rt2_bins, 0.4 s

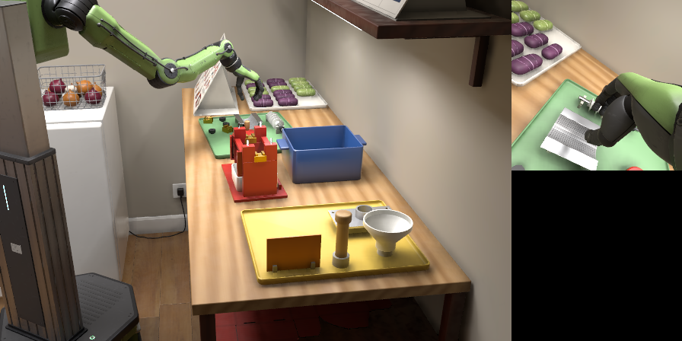R 643 -446 123, 6 4 -100, 64 -77 1, 35, tips 15 22 124, 21 72 125, 4 72 125, -13 72 121. Base. Camera -1261 -1454 763, 81 42 -40, 45 -89 -1

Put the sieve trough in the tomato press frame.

0 128 128 109 128 128 128 161 128 128 128 128 128 128 128 128 128 128 128 128 128 128 128
